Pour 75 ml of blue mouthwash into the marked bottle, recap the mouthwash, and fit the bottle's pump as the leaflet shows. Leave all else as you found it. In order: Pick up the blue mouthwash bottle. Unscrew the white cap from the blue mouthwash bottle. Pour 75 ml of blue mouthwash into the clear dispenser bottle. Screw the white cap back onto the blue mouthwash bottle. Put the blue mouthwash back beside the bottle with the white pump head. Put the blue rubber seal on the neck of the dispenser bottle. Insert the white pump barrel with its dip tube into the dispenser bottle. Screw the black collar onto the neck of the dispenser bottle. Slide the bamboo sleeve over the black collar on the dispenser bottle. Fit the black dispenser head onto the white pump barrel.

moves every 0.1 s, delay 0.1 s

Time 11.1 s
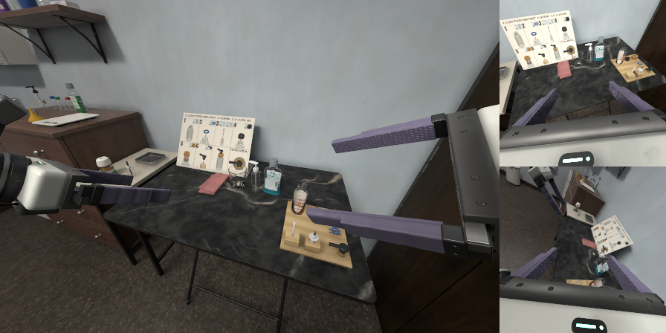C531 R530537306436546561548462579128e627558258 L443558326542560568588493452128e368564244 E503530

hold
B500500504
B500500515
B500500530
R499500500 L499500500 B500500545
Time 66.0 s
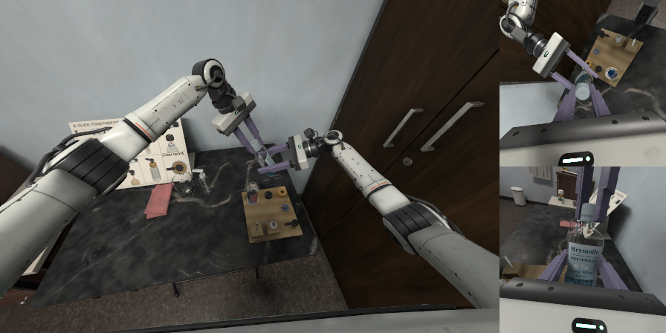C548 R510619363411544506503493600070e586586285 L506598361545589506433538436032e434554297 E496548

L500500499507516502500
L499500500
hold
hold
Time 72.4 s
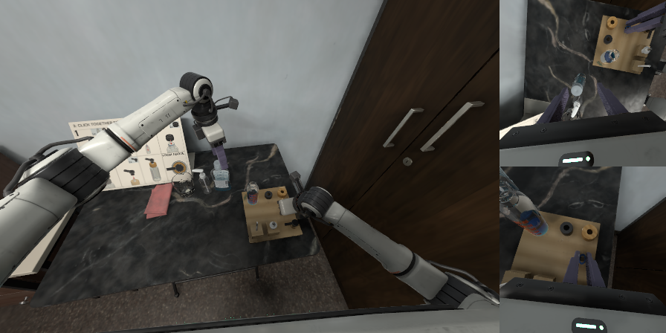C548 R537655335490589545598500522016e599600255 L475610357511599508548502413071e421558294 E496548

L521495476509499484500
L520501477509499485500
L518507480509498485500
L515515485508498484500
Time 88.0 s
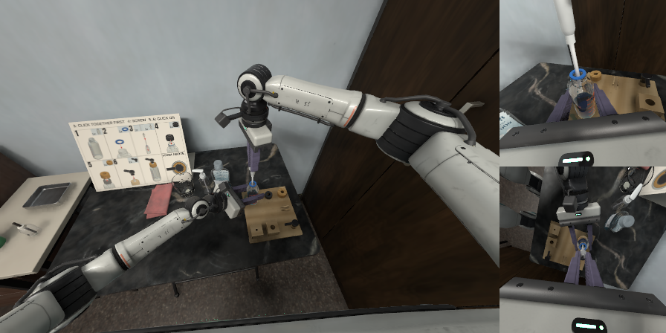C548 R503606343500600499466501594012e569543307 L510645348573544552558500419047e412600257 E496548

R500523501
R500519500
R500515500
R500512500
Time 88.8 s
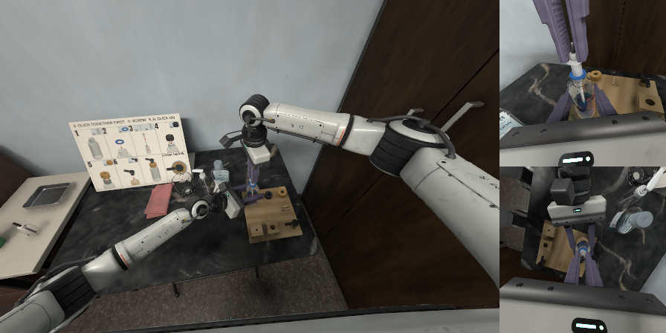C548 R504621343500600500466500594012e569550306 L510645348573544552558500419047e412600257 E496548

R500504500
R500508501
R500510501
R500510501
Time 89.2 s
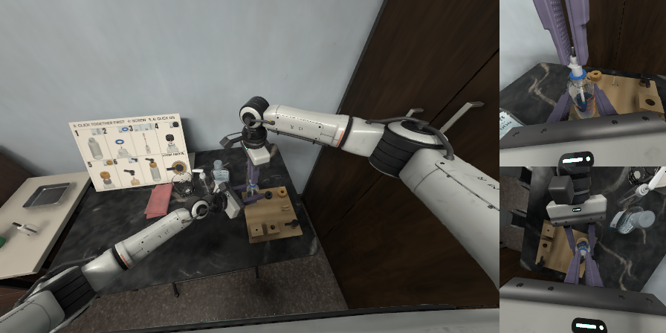C548 R504623343500600500466500594012e569552306 L510645348573544552558500419047e412600257 E496548

R500508500
R500505500500500500512
R500503500
hold
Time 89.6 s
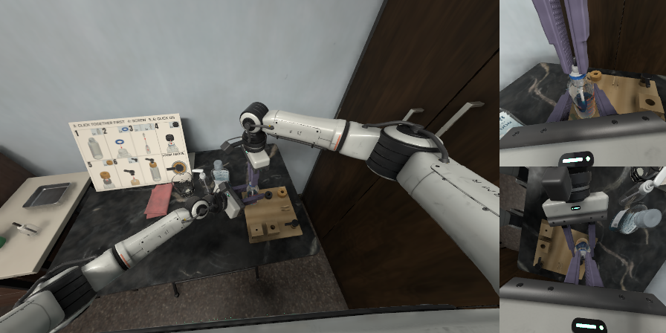C548 R504626344500600500466500594012e569553306 L510645348573544552558500419047e412600257 E496548

hold
hold
hold
hold
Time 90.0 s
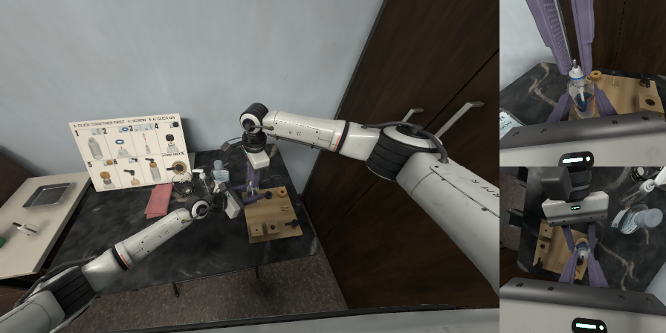C548 R504626344500600500466500594024e568553306 L510645348573544552558500419047e412600257 E496548

hold
R502493500
R505486501500499500522
R513486504500496500500
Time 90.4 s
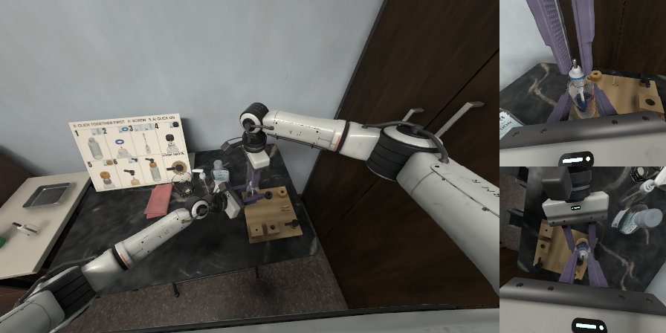C548 R504625344500600500466500594024e569552306 L510645348573544552558500419047e412600257 E496548

R522491507500493500500
R527504508500489500500
R527518508500487500500
R522532506500486500500
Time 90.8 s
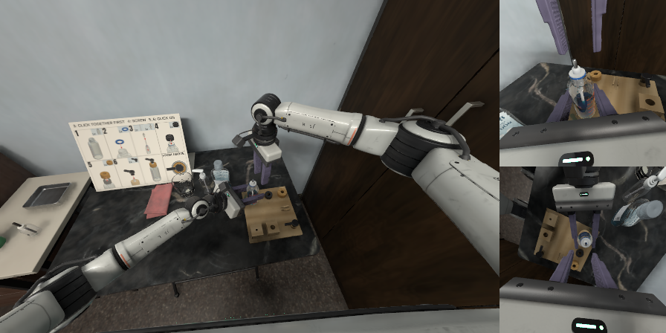C548 R512622346500600500456500590046e575550305 L510645348573544552558500419047e412600257 E496548

R516539505500487500500
R510538503500489500500
R508531503501491500500
R504517502501495500500
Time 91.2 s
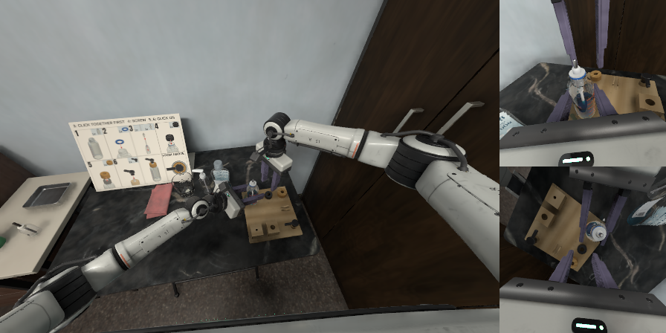C548 R520637348500600499439500580046e579557303 L510645348573544552558500419047e412600257 E496548

R501505500
hold
hold
R500511500500500500497
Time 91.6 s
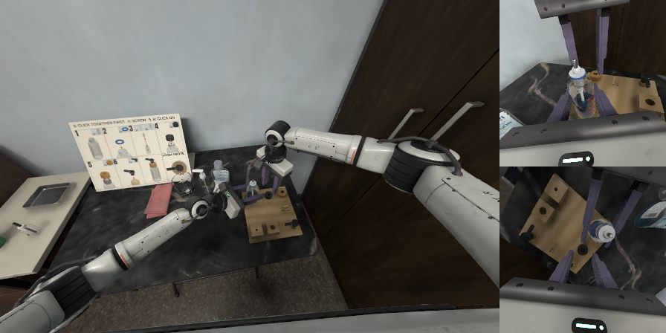C548 R521642349500600500436500577046e579559303 L510645348573544552558500419047e412600257 E496548

R500523500500500500497
R500529500
R499527500
R499522500500500500500
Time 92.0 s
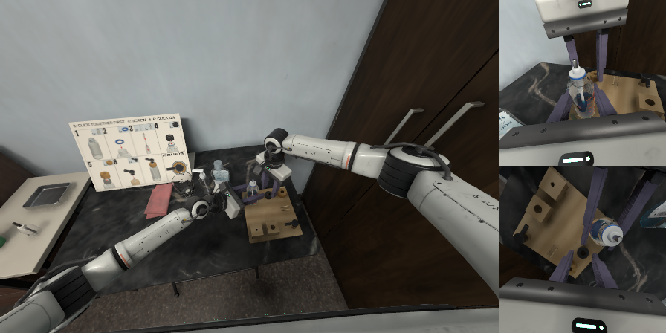C548 R521650349500600500436500577043e576562302 L510645348573544552558500419047e412600257 E496548

R500514500
R501507500
hold
hold
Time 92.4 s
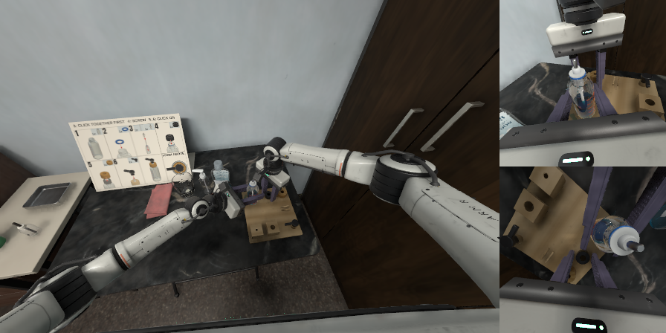C548 R521657349500600500436500577043e574566301 L510645348573544552558500419047e412600257 E496548

R500500500500500500483
hold
hold
hold
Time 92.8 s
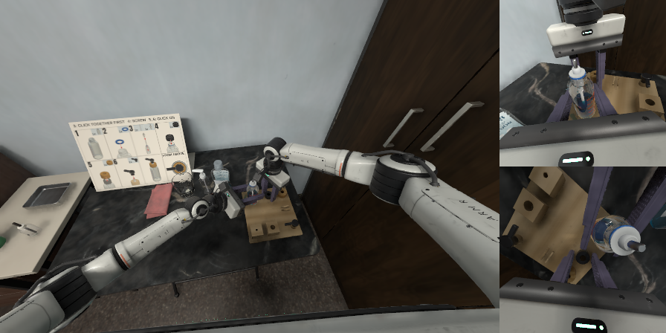C548 R521657349500600500436500577043e574566301 L510645348573544552558500419047e412600257 E496548

hold
hold
hold
hold
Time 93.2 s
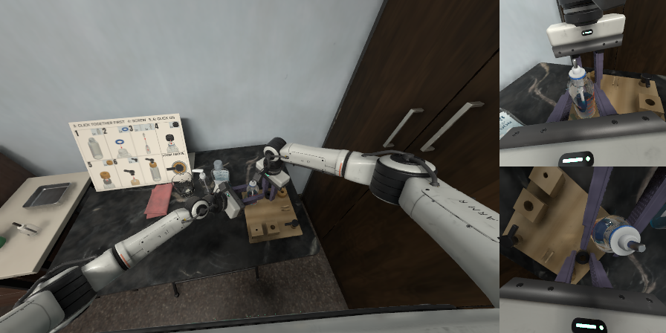C548 R521657349500600500436500577033e574566301 L510645348573544552558500419047e412600257 E496548

R499491500500499500500
R499480500500497500500
R500469500500494500500
R499463499500492500500
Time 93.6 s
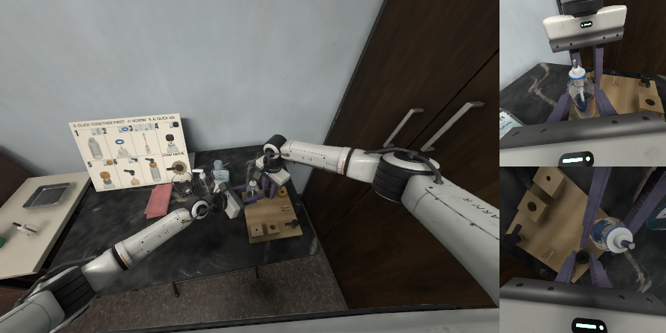C548 R521652349500600500434500575033e575564302 L510645348573544552558500419047e412600257 E496548

R498456499500489500500
R498453499499487500500
R498452499499486499500
R496454499499486499500
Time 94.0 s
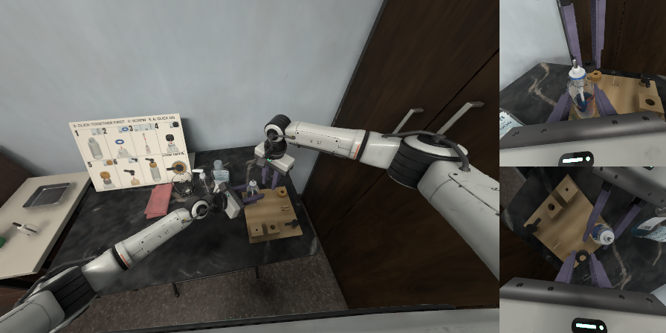C548 R520634348500600500423499564033e580555304 L510645348573544552558500419047e412600257 E496548

R489460497500486500500
R482470495500486500500
R474484493500486500500
R470497491499487500500
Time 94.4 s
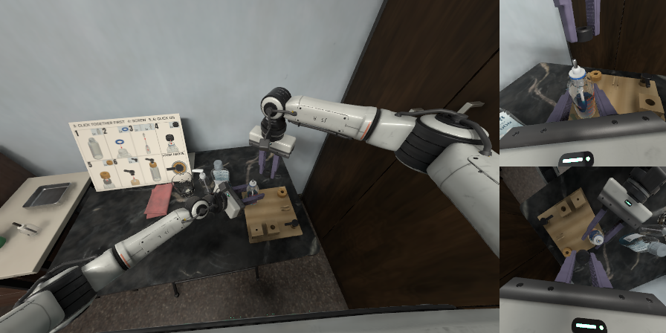C548 R516617347500600500411500546033e578546305 L510645348573544552558500419047e412600257 E496548

R473508492500488500500
R480512494500491500500
R490509497500495500500
R497503499
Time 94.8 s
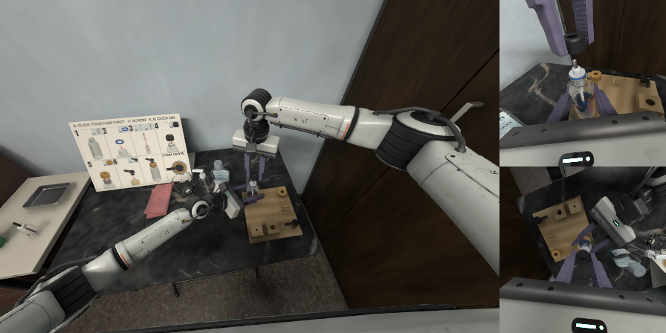C548 R505618344501600500404501530033e569547307 L510645348573544552558500419047e413600257 E496548

hold
R500500500
R500501500
R500504500
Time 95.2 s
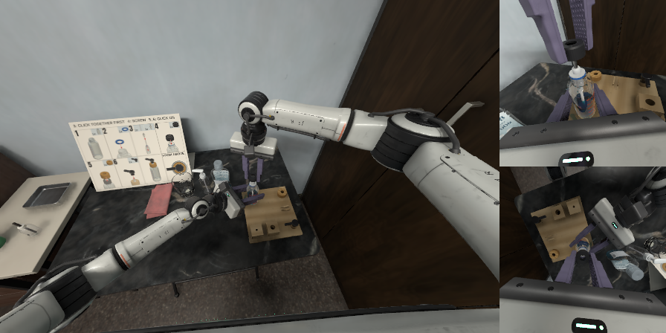C548 R504619343500600500404500528033e569547307 L510645348573544552558500419047e412600257 E496548

R500507500
R500511501
R500513501
R500512500
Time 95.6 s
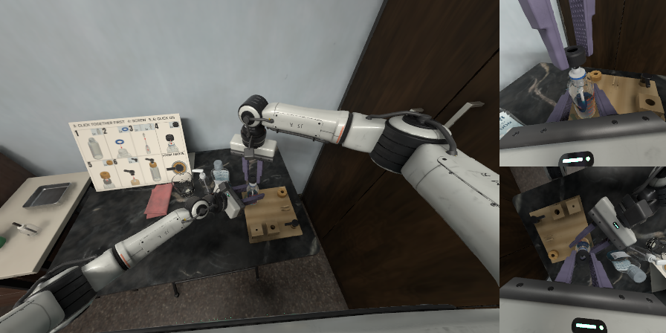C548 R504622344501600500404501528033e568549307 L510645348573544552558500419047e412600257 E496548

R500509500
R500507499
R500505499
R500505499
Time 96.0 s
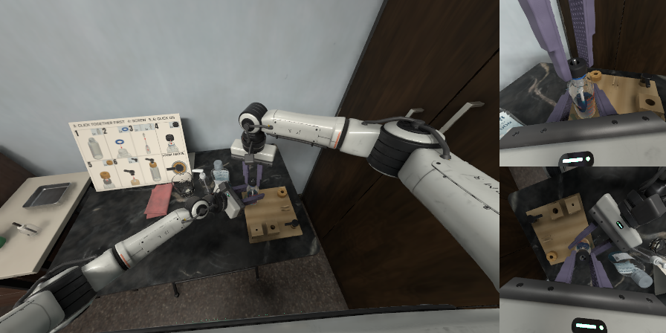C548 R504626343501600500404501528033e568551306 L510645348573544552558500419047e412600257 E496548

R500505500
R500504500
R500504500
R500503500
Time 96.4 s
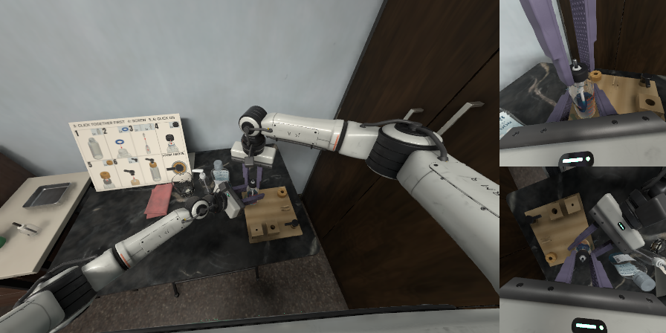C548 R504628343500600500404501528033e568552306 L510645348573544552558500419047e412600257 E496548

hold
hold
R500502501500521500500
R500502500500542500500
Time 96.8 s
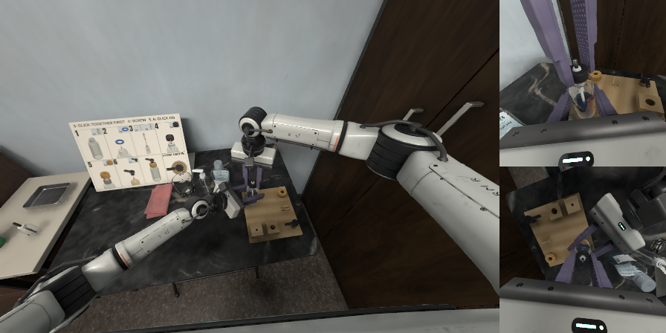C548 R504628343500600500404500528033e568552306 L510645348573544552558500419047e412600257 E496548

R500502500501550500500
R500502500501551500500
R500502501500551500500
R500502501500551500500
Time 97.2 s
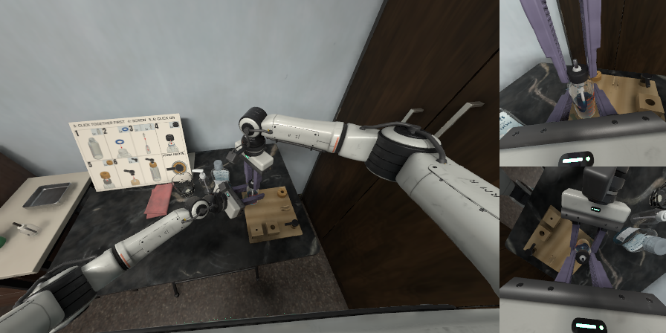C548 R504628343500600500451500587033e568554306 L510645348573544552558500419047e412600257 E496548

R500502500501551500500
R500502500501551500500
R500502500500551500500
R500502500500551500500
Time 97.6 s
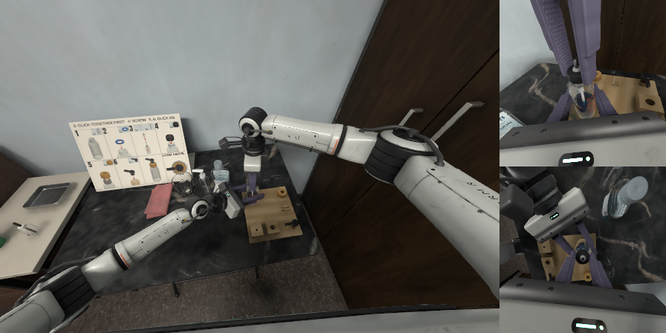C548 R504628343500600500525500597033e568555305 L510645348573544552558500419047e412600257 E496548

R500502500500551500500
R500502500500551500500
R500502500500551500500
R500502500500551500500
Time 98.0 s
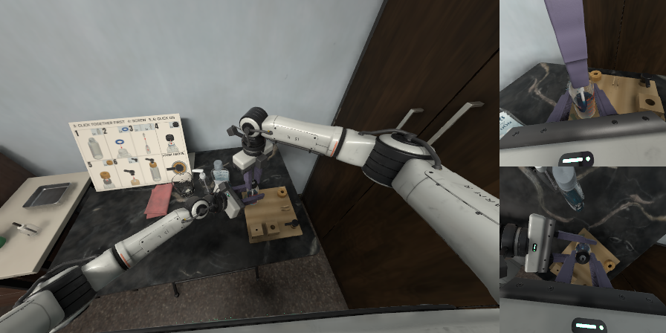C548 R504629343500600500579500561033e568557305 L510645348573544552558500418047e412600257 E496548

R500502500500551500500e498509498
R500502500500551500500
R500502500500551500500
R500502500500551500500
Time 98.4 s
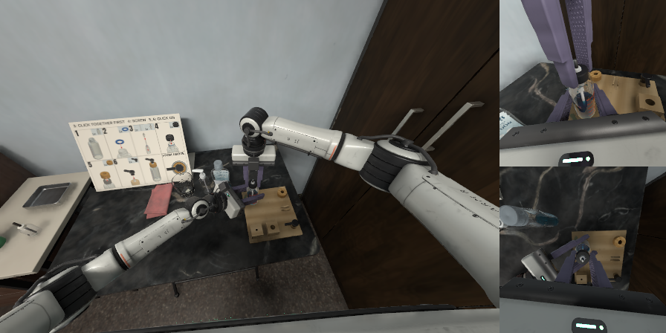C548 R504629343500600500599500489033e568560304 L510645348573544552558500418047e412600257 E496548

R500502500500551499500
R500502500500551500500
R500502500500551500500
R500502500500551500500
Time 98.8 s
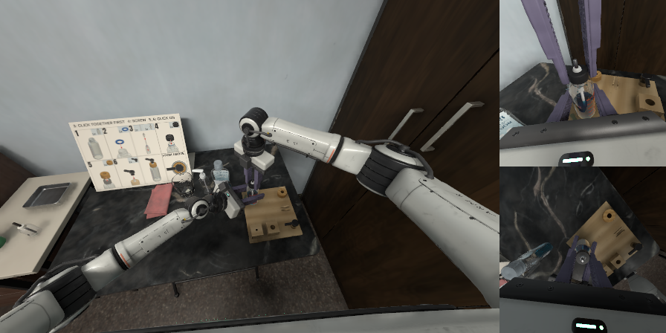C548 R504629343500600500565500424033e567562303 L510645348573544552558500418047e412600257 E496548

R500502500500551500500
R500502500500548500510
R500501500500530500500
R500500500500508500500
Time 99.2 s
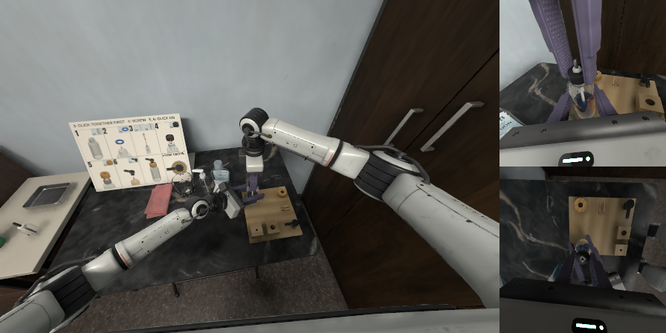C548 R504629343500600500491500400033e567565302 L510645348573544552558500419047e412600257 E496548

R500500500500480500500
R500500500500458500500
R500500500500448500500
R500500501500447500500
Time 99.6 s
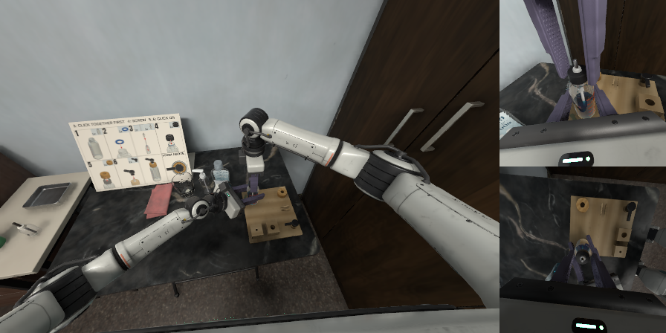C548 R504629343500600500519500402043e567564303 L510645348573544552558500419047e412600257 E496548

R500500500500447500500
R500499500500447500500
R500500500500446500500
R500500500500446500500
